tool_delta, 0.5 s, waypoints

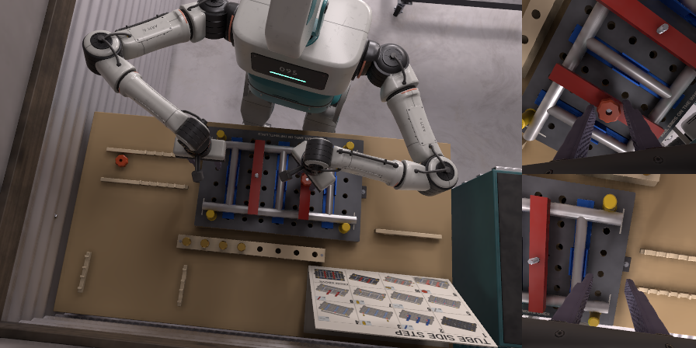R -161 1161 319, 0 100 0, -99 0 10, 55. L 130 1185 278, 1 100 0, -58 0 81, 47. Base. Camera 2110, -1 97 24, 100 1 0

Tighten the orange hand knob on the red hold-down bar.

R500500499500500500500 L500499498500500370500 B500500500
